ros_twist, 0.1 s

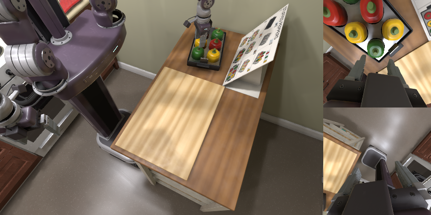R 158 -360 316, 0 -1 -100, -74 -67 0, 94. L 408 436 149, 0 0 -100, 65 -76 0, 60. Base. Camera 628 -365 846, -27 42 -86, 89 45 -6

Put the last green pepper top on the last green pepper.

right_twist: {linear: {x: 0.000, y: 0.000, z: 0.000}, angular: {x: 0.00, y: 0.00, z: 0.00}}
right_gripper: {position: 0.094}
left_twist: {linear: {x: 0.010, y: -0.174, z: 0.119}, angular: {x: 0.02, y: -0.03, z: 0.00}}
left_gripper: {position: 0.084}
cmd_vel: {linear: {x: 0.000, y: 0.000}, angular: {z: 0.00}}
